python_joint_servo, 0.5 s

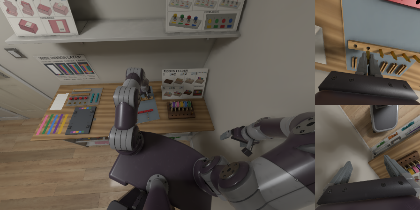R joints 31 -12 45 116 0 30 -31, 277 -318 308, 0 0 -100, 0 100 0, 94. L joints 17 62 28 61 -10 19 25, 535 352 79, 15 11 -98, -55 83 1, 10. Torso joints 855. Base. Head 21 59. Camera 6 25 915, 48 18 -86, 36 -93 0
right.servo_j([0.543, -0.204, 0.786, 2.029, -0.002, 0.532, -0.542])
right.gripper.move(0.094)
left.servo_j([0.305, 1.075, 0.493, 1.064, -0.174, 0.334, 0.442])
left.gripper.move(0.010)
torso.move(0.855)
base.move(0.000, 0.000, 0.000)
head.move(0.367, 1.031)

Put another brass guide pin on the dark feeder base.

right.servo_j([0.543, -0.204, 0.786, 2.028, -0.001, 0.532, -0.542])
left.servo_j([0.149, 0.862, 0.547, 1.245, -0.140, 0.384, 0.539])
left.gripper.move(0.000)
